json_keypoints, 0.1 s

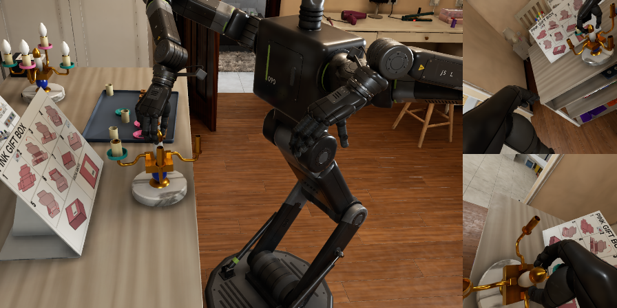R 424 -77 1045, 0 -1 -100, 82 57 -1, 32, tips 14 23 124, 24 70 125, 7 70 125, -10 41 64, -21 39 58. L 236 341 1183, 1 0 -100, -94 34 -1, 96, tips 15 12 123, 21 -106 124, 4 -106 125, -13 -107 122, -28 -104 102. Base. Camera 857 911 1652, -48 -70 -52, -84 54 5
{"right": {"points": [424.1, -75.7, 1165.2, 402.4, -91.9, 1045.4, 445.2, -62.6, 1045.0], "thumb": [14.4, 23.2, 124.3], "index": [23.8, 69.9, 125.2], "middle": [6.5, 70.3, 125.0], "ring": [-10.2, 41.1, 63.8], "little": [-21.4, 38.7, 57.7]}, "left": {"points": [235.1, 340.9, 1303.3, 181.2, 360.1, 1183.0, 290.5, 321.2, 1183.7], "thumb": [15.0, 12.0, 123.1], "index": [21.1, -105.6, 124.2], "middle": [4.0, -106.2, 125.3], "ring": [-12.6, -106.9, 121.5], "little": [-28.1, -104.4, 102.2]}, "base": [0.0, 0.0, 0.000]}

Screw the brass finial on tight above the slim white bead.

{"right": {"points": [425.4, -75.8, 1165.9, 409.3, -96.7, 1046.1, 440.9, -56.0, 1045.8], "thumb": [14.5, 23.3, 124.3], "index": [23.7, 70.0, 125.2], "middle": [6.5, 70.4, 125.0], "ring": [-10.2, 41.1, 65.1], "little": [-20.8, 38.5, 59.3]}, "left": {"points": [235.2, 341.6, 1303.1, 181.2, 360.8, 1182.8, 290.5, 321.9, 1183.4]}, "base": [0.0, -0.1, 0.000]}
